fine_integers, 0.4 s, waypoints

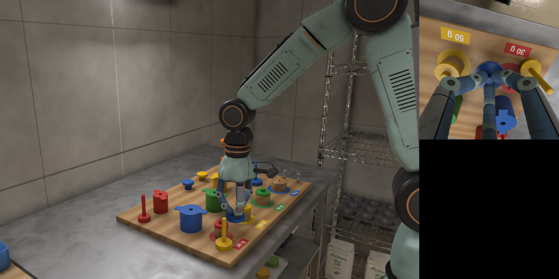R 349 90 81, -1 0 -100, 21 98 0, 9, tips 0 -11 147, 11 6 147, -11 7 147. Base. Camera -92 721 477, 62 -74 -26, -76 -64 0
34938,9009,8128,-3268,-31190,58,881,0,-1120,14653,1087,640,14664,-1136,710,14656,0,0,0

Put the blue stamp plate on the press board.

35871,2186,12424,-5152,-30956,22,0,0,-185,14210,29,14,14049,-13,54,14032,-18,18,0
